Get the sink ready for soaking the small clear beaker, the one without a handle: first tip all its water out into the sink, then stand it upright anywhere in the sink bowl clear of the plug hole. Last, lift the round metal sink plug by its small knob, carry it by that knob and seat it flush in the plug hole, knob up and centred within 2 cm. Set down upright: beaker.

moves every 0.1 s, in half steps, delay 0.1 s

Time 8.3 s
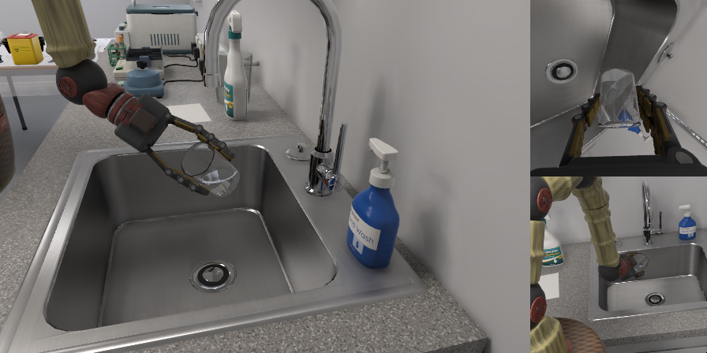C529 R479580404583554484553434553068e397442419

R504510482530522483500
R502502488532522483500
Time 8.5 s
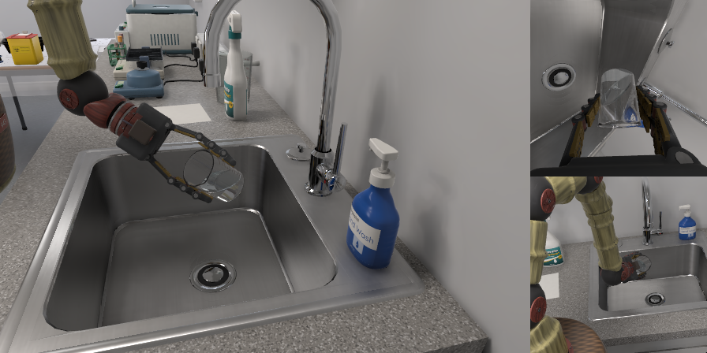C529 R480583401585550483552425541068e398446418

R502498492532520483500
R500496496532518483500
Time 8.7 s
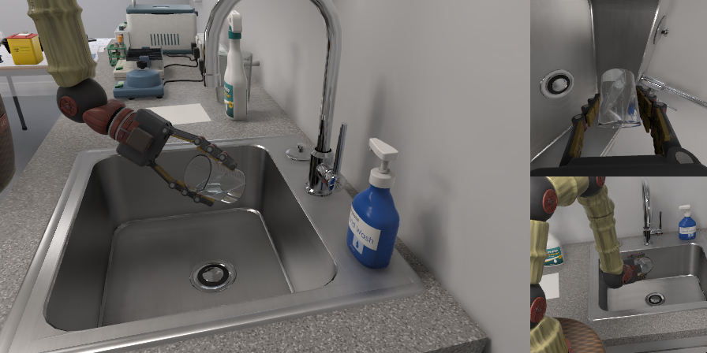C529 R481583399587546482550417524068e399449417

R500492500532518483500
R498490502532518483500
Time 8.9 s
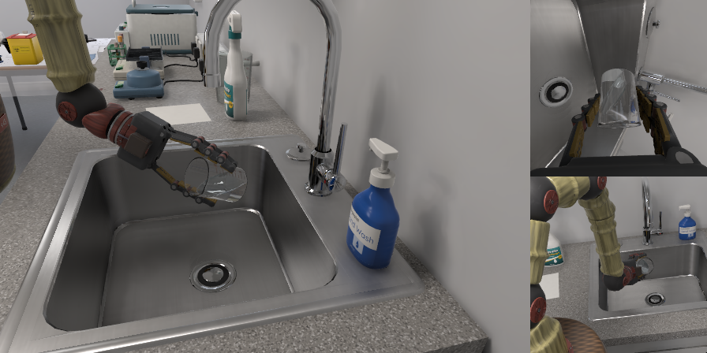C529 R481583398588543481546412512068e399451416

R498488502532516483500
R498490502533516481500
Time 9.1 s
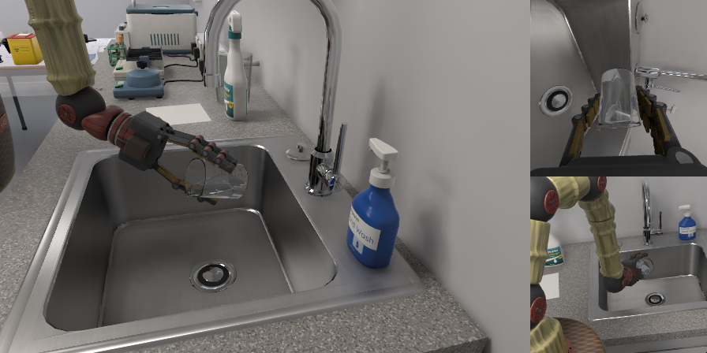C529 R481583399589540480541409498068e399452416

R498488500533514481500
R498490502534514483500
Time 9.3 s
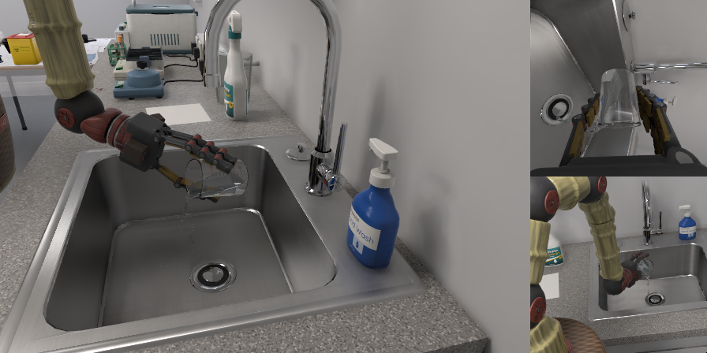C529 R481582399591536480534407485068e399454416

R498488502534514483500
R498488502535512481500
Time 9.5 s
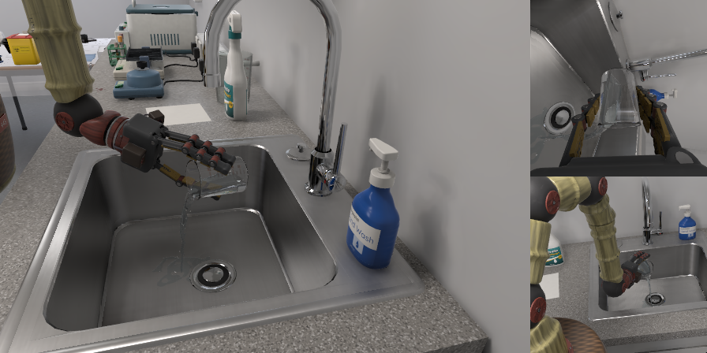C529 R481581398592533480527408473068e399455416

R496490502535512481500
R498490500534512483500
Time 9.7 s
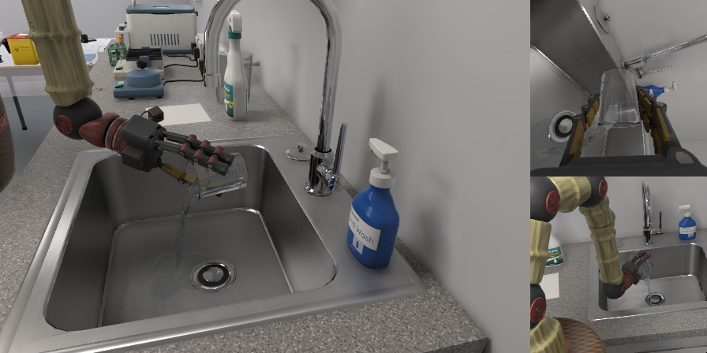C529 R481580399593530480520410461068e399457416

R498490502534512483500
R498488502535510481500
